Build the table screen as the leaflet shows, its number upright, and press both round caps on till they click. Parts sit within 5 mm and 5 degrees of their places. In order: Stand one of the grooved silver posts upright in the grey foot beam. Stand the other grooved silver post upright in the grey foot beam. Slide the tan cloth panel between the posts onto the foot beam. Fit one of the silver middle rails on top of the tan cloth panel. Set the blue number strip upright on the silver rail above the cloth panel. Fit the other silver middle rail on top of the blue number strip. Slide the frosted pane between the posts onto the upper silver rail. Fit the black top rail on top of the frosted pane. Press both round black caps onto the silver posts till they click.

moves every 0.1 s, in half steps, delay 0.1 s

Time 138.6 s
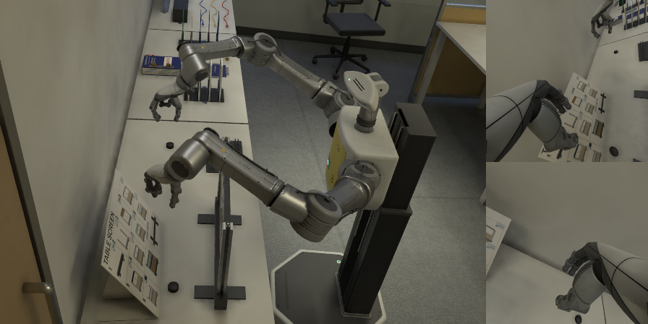C538 R453744623503600499401503511049t513518634i526583635m507583635r489543571e539696684 L466729498502600501576500435049t513482634i526417635m507416635r489456572e565703462

hold
hold
hold
hold
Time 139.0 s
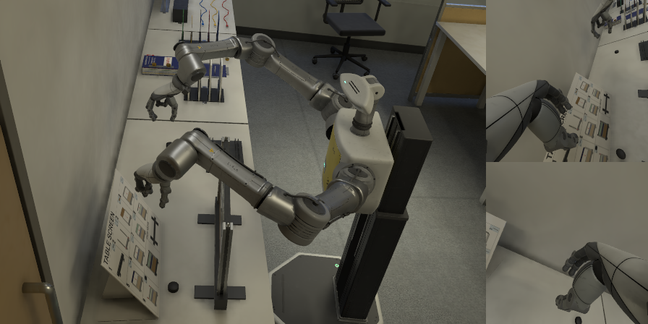C538 R452744624502600498401503512049t513518634i526583635m507583635r489543571e539696684 L464728499501600501575500434049t513482634i526417635m507416635r489456572e563703462

hold
hold
hold
hold
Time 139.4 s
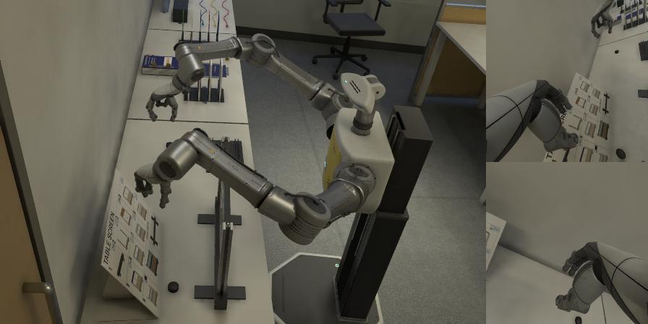C538 R452744623503600499401503512049t513518634i526583635m507583635r489543571e539696683 L463729498501600501575500434049t513482634i526417635m507416635r489456572e563703462

hold
hold
R501516527 L504524499500504500500
R501534555 L509550498500510500500
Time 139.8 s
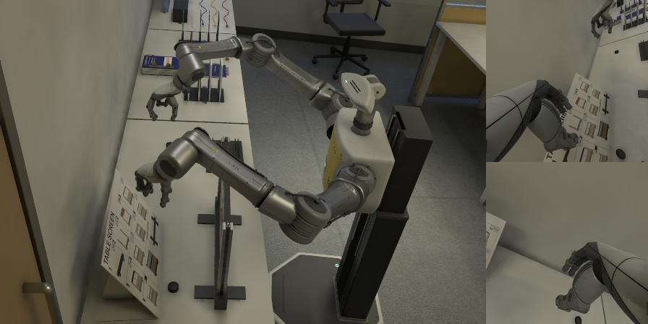C538 R452744624503600499401503512049t513518634i526583635m507583635r489543571e539697685 L464729498501600501575500434049t513482634i526417635m507416635r489456572e563704461

R499550577 L509568494502516500500
R501562588 L510580490502520502500
R501568590502498500500 L511588488502522502500
R501568590 L511590488502524500500e491532494
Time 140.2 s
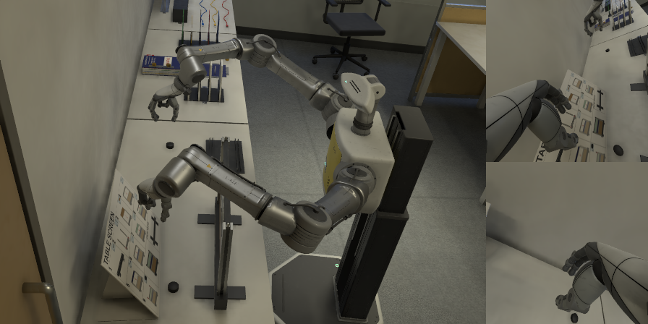C538 R451756641502600499401503512049t513518634i526583635m507583635r489543571e543704698 L465745496501600502566501425049t513482634i526417635m507416635r489456572e564711457

R501568590 L512590490502524500500e491532496
R501570590 L514590492502526500500e486538497
R499570589500500500500 L515590495502526500500e484540499
R497570587502498500500 L516592499504528501500e481538502
